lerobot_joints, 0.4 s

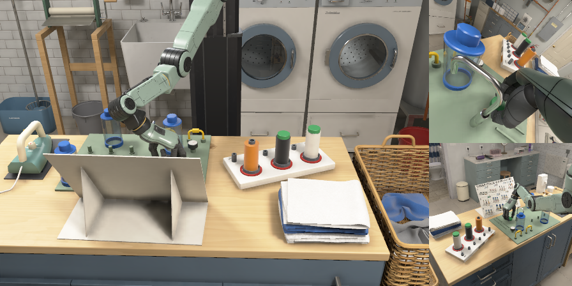R joints 29 54 37 33 -109 -110, 658 -208 906, -6 0 -100, 2 100 0, 34, tips 20 30 148, 31 83 150, 8 83 149, -13 49 73. Torso joints 661. Camera 1926 -94 1725, -86 3 -51, 5 100 -2
{"j1.pos": 28.5, "j2.pos": 54.0, "j3.pos": 36.8, "j4.pos": 32.9, "j5.pos": -109.2, "j6.pos": -110.1, "grip.pos": 30, "thumb_x.pos": 19.6, "thumb_y.pos": 29.5, "thumb_z.pos": 148.2, "index_x.pos": 30.9, "index_y.pos": 82.7, "index_z.pos": 149.6, "middle_x.pos": 7.9, "middle_y.pos": 82.6, "middle_z.pos": 149.3, "ring_x.pos": -13.1, "ring_y.pos": 48.9, "ring_z.pos": 73.5, "t1.pos": 661.0}

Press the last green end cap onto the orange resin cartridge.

{"j1.pos": 26.3, "j2.pos": 45.0, "j3.pos": 59.2, "j4.pos": 39.5, "j5.pos": -110.7, "j6.pos": -90.9, "grip.pos": 17, "thumb_x.pos": 20.5, "thumb_y.pos": 44.0, "thumb_z.pos": 144.9, "index_x.pos": 29.7, "index_y.pos": 75.6, "index_z.pos": 147.9, "middle_x.pos": 7.9, "middle_y.pos": 75.9, "middle_z.pos": 147.4, "ring_x.pos": -13.2, "ring_y.pos": 50.3, "ring_z.pos": 68.4, "t1.pos": 661.0}
